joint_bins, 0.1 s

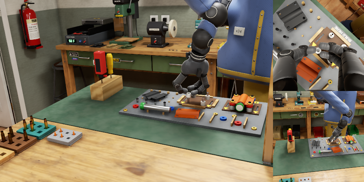R joints 125 3 -123 112 -70 32 35, 596 -1 64, -11 -36 -93, -89 46 -7, 7, tips 0 -18 159, 15 9 158, -15 15 161. Torso joints 633. Camera 1515 795 515, -59 -74 -34, -77 64 -6

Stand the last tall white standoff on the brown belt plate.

128 128 128 128 128 128 128 0 128 128 128 128 128 128 128 128 128 128
